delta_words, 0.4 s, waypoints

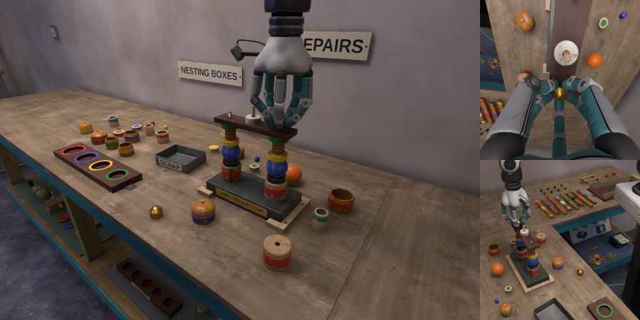R 79 165 507, 0 100 0, 99 0 11, 22, tips 0 -19 146, 18 -5 147, 10 16 146, -12 14 147, -18 -6 146. Base. Camera 387, 0 45 89, 100 1 0

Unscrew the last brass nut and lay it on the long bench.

R away 1 ccw 49 close 15t500511495i483504491m493488493r511487491l514505492 B500500500
